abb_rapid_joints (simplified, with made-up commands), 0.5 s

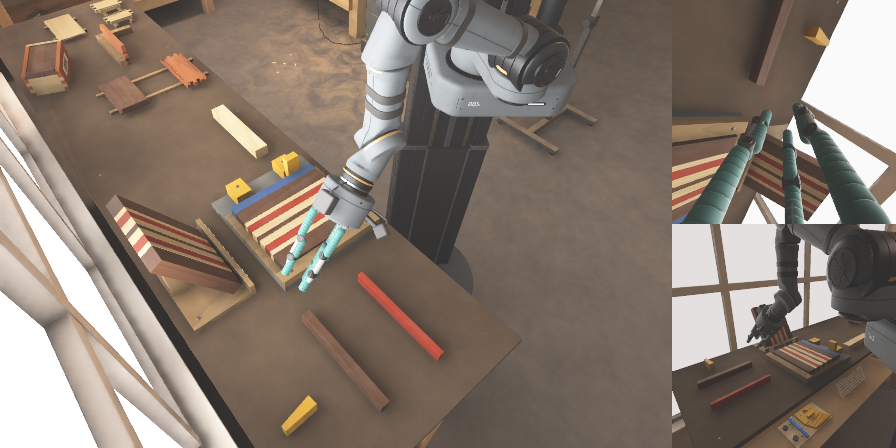R joints -9 74 54 126 -7 -51 42, 486 -383 130, 50 -49 -71, 86 39 33, 40. Torso joints 932. Base. Camera 946 -311 863, -62 0 -78, 0 100 0
MoveAbsJ [-9.2,74.0,53.5,125.8,-6.9,-51.3,42.2], v10, fine, tool0;
g_MoveTo 39.8;
Set_torso [932.4];
Set_base [0.0,0.0,0.0];

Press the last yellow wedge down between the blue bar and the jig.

MoveAbsJ [-11.0,57.9,59.1,107.7,6.1,-36.3,72.8], v300, fine, tool0;
